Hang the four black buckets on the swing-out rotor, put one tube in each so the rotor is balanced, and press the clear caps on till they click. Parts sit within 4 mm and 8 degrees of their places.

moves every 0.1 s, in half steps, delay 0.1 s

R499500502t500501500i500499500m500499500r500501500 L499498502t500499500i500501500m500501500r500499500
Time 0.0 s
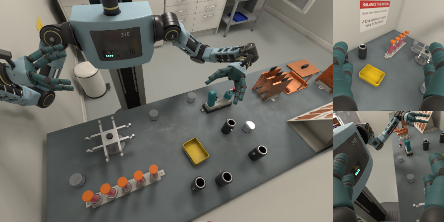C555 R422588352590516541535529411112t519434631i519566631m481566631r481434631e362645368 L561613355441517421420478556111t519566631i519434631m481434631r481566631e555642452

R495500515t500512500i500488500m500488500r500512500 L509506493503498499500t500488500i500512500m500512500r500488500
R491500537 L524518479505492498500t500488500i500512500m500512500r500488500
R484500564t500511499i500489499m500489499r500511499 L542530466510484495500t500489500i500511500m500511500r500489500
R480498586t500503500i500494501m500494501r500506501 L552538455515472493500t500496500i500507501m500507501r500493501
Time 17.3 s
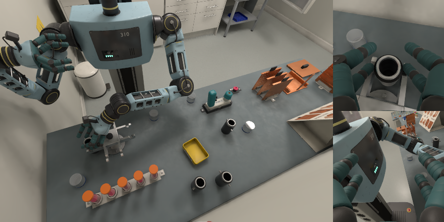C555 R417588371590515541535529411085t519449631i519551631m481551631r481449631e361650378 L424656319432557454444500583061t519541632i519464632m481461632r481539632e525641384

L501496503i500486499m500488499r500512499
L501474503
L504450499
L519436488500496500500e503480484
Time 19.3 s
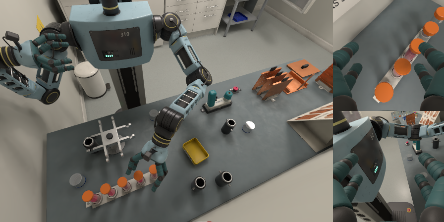C555 R417588371590515541535529411085t519449631i519551631m481551631r481449631e361650378 L493645281465566434411499546084t519551631i519450631m481449631r481551631e545627384

L644500489503472497500
L644502495506474496500
L645504498506474496500
L642508499506474496500
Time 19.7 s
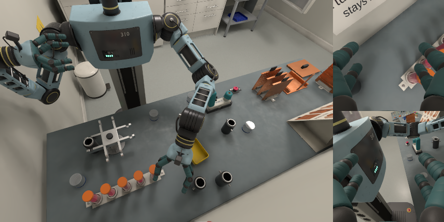C555 R417588371590516541535529411085t519449631i519551631m481551631r481449631e361650378 L516645279475569432406499533084t519551631i519450631m481449631r481551631e551625388

L638514500504474495500
L614522500503480497500e517500517
L587530501503486497500
L552524502
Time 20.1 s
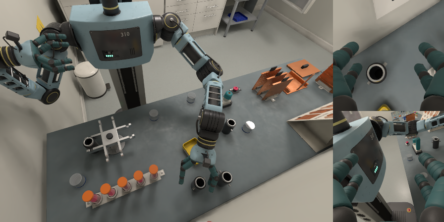C555 R417588371590516541535529411085t519449631i519551631m481551631r481449631e361650378 L536649279485571431402500522084t519551631i519450631m481449631r481551631e555624392

hold
hold
L501502503
hold
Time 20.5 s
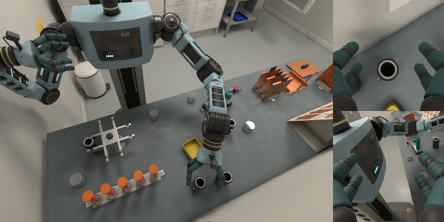C555 R417588371590516541535529411085t519449631i519551631m481551631r481449631e361650378 L539650279486571431402500520084t519551631i519450631m481449631r481551631e555624392

L499500502
hold
hold
L499520502t500489500i500512500m500512500r500488500
L500542500497500501500
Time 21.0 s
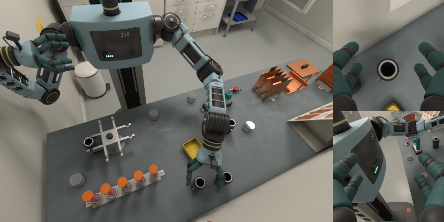C555 R417588371590516541535529411085t519449631i519551631m481551631r481449631e361650378 L539651279486571431402501520080t519548631i519452631m481451631r481549631e555624392

L502560501t500489500i500512500m500512500r500488500
L502562501t500498500i500504500m500505500r500495500
L501546503t500493499i500511499m500512499r500489499
Lt500497500i500504500m500504500r500496500
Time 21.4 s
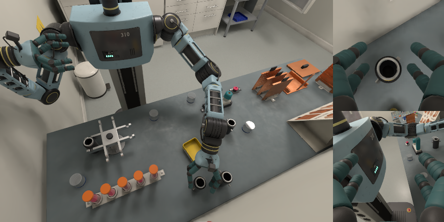C555 R417588371590516541535529411085t519449631i519551631m481551631r481449631e361650378 L539660279486570431402500520058t519538631i519463631m481463631r481537631e554627393

Lt500491499i500512499m500511499r500489499
Lt500501500i500497500m500497500r500503500
L499500502
Lm500494500
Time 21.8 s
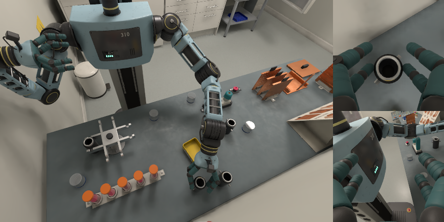C555 R417588371590516541535529411085t519449631i519551631m481551631r481449631e361650378 L539662279486570430402500520052t519535631i519467631m481466631r481534631e554628393

hold
hold
L499500502t500488500i500512500m500512500r500488500
L501502503
Lt500488500i500512500m500512500r500488500
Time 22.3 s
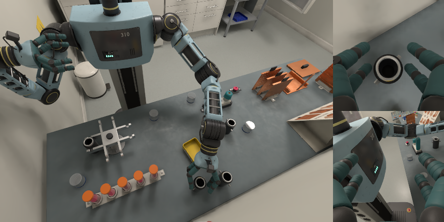C555 R417588371590516541535529411085t519449631i519551631m481551631r481449631e361650378 L539662279486570430402500520045t519531631i519469631m481468631r481531631e554628393

Lt500501500i500501500m500501500r500498500
Lt500499499i500504498m500508498r500492498
Lt500495498i500510497m500515496r500484496
Lt500490497i500515495m500520494r500480494
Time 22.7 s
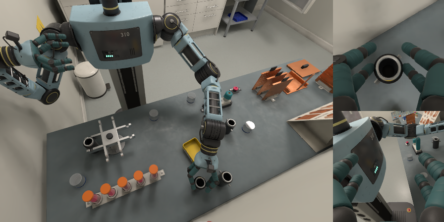C555 R417588371590516541535529411085t519449631i519551631m481551631r481449631e361650378 L539662279486570430402500520029t519524630i519478630m481471631r481529631e554628393

hold
Lt500496499i500506498
L499496502t500499500
L499476502
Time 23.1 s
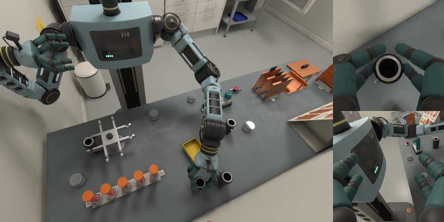C555 R417588371590516541535529411085t519449631i519551631m481551631r481449631e361650378 L539662279486570430402500520011t519516628i519489626m481471631r481529631e554628393

L499448504
L494410504499502502500
L484382509500506500500
L463368515500508500500
